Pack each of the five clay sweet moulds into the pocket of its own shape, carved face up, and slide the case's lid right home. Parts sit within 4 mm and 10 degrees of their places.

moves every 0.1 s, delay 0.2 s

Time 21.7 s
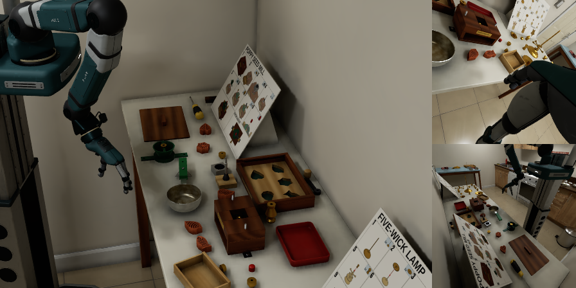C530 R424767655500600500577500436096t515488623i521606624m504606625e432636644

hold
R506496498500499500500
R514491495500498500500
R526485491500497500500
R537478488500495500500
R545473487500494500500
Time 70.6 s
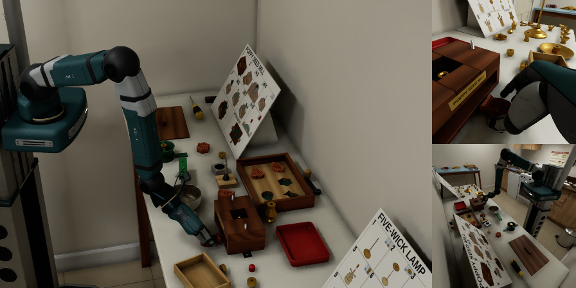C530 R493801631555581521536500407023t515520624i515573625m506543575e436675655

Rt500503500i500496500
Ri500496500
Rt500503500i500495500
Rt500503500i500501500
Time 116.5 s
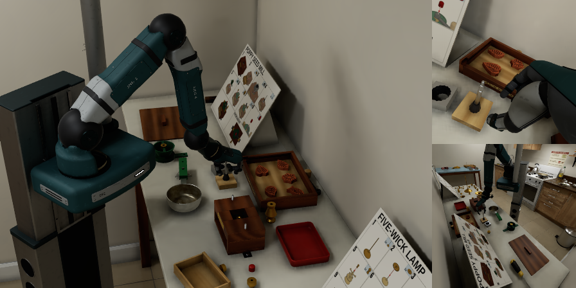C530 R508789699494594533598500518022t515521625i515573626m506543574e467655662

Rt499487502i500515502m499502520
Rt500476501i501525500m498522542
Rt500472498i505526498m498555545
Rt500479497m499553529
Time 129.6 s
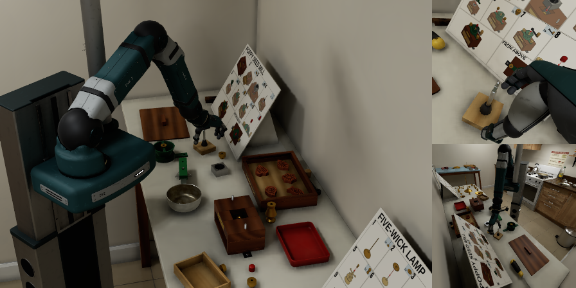C530 R491790760482594529584500554073t514503624i521591626m504591625e452667687

R506477492
R511485490499502500500
R518489487498502499500
R520490486497501499500
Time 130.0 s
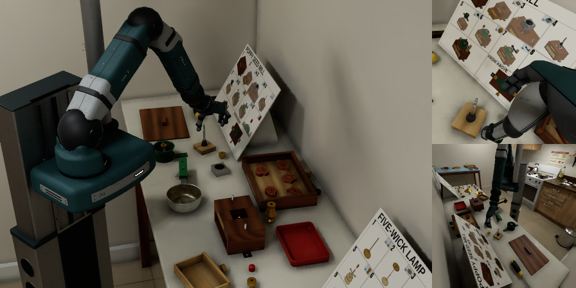C530 R494775756483594530586500551073t514503624i521591626m504591625e450656680

R518492487498501499500
R510495492499501499500
R504498497
R501500499
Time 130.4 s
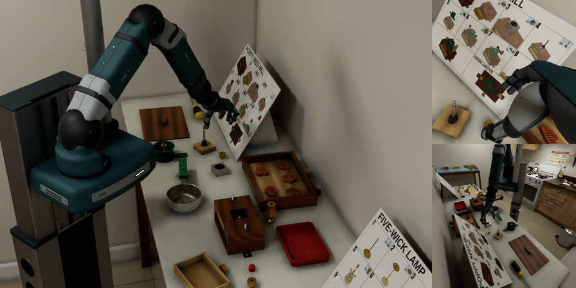C530 R501771750485595527587500549073t514503624i521591626m504591625e452653676

hold
hold
hold
R499500500 B499500499
B494500498
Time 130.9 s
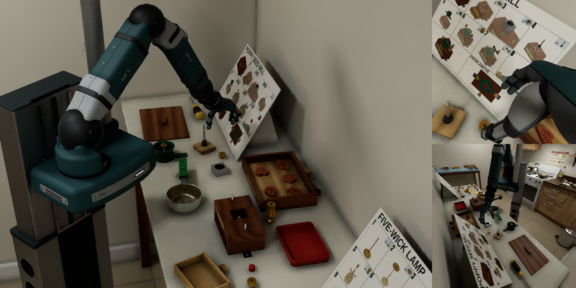C530 R502771749485595527587500549073t514503624i521591626m504591625e452653675

B486500497
B478500500
B471500502
B465499503
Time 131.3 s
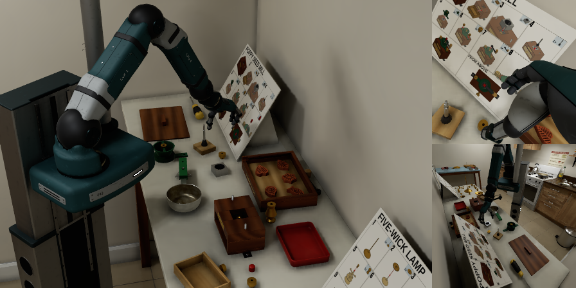C530 R503771749486595527588500547073t514503624i521591626m504591625e451653676

B459499502
B452499499
B446499496
B442499495
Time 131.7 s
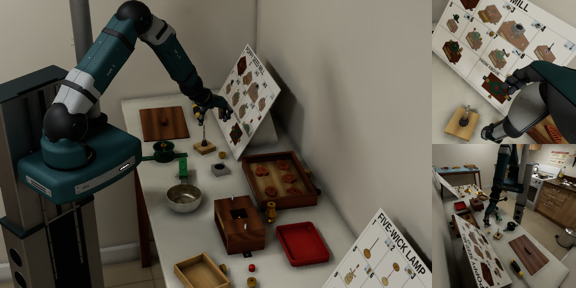C530 R494771756486595528589500545073t514503624i521591626m504591625e441653685

B438498492
B434499490
B431499486
B429499485
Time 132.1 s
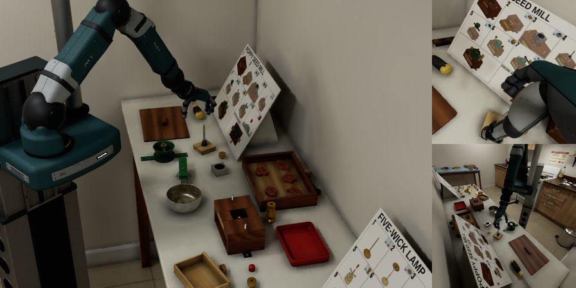C530 R479771770487595528590500543073t514503624i521591626m504591625e424653700

B427499484
B427499482
B428500481
B429500481
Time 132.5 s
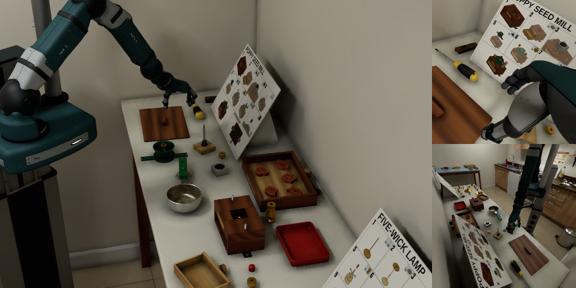C530 R461771788488595528592500539073t514503624i521591626m504591625e404653719

B430500482
B432500483
B435500484
B440500485
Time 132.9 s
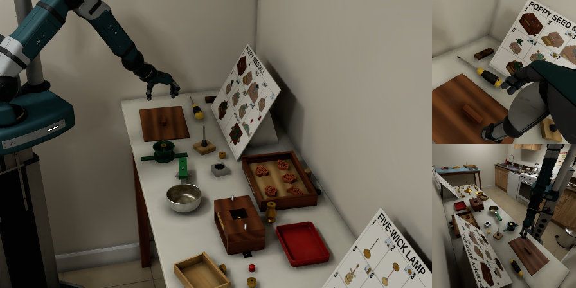C530 R445771805490595529594500535073t514503624i521591626m504591625e385653739

B445500486
B450500487
B455500489
B461500490
